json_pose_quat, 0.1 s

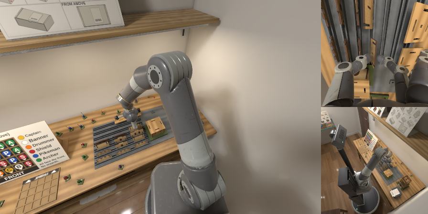R 484 308 906, 0 1 -100, 95 32 0, 15, tips 0 -21 176, 30 123 159, 0 17 178, -30 122 160. Base. Camera 16 150 1645, 64 -5 -77, -8 -100 0
{"arm": {"position": [0.484, 0.308, 0.906], "rotation": [0.002, -0.585, -0.811, -0.002], "gripper": 0.015, "thumb": [0.000, -0.021, 0.176], "index": [0.030, 0.123, 0.159], "middle": [0.000, 0.017, 0.178], "ring": [-0.030, 0.122, 0.160]}, "base": [0.000, 0.000, 0.000]}

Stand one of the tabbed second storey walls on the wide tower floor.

{"arm": {"position": [0.484, 0.307, 0.891], "rotation": [-0.004, -0.589, -0.808, 0.000], "gripper": 0.016, "index": [0.030, 0.125, 0.157], "middle": [0.000, 0.018, 0.178], "ring": [-0.030, 0.125, 0.157]}}
